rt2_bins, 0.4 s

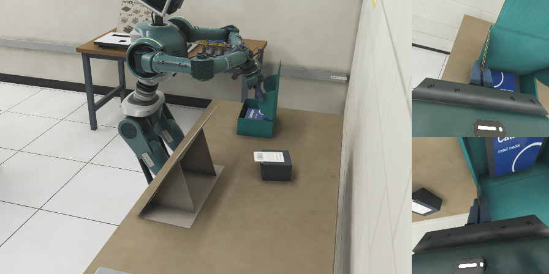R 531 -77 987, 42 0 -91, 0 100 0, 2. L 529 153 985, 77 -1 -64, -1 -100 0, 2. Base. Camera 749 -1937 1757, -22 86 -46, 97 25 1

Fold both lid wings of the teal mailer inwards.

0 113 131 118 131 86 110 255 113 125 117 124 86 146 255 128 128 128
